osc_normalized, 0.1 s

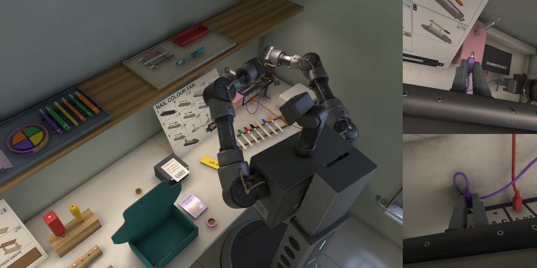R 650 -379 790, -1 0 -100, -21 98 0, 11. L 620 -126 974, 60 -16 -79, 19 -93 33, 11. Base. Camera -372 702 2030, 57 -36 -74, -54 -84 0

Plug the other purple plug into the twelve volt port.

[0.000, 0.000, 0.000, 0.000, 0.000, 0.000, 1.00, 0.000, 0.000, 0.000, -0.003, -0.005, 0.008, 1.00, 0.000, 0.000, 0.000]
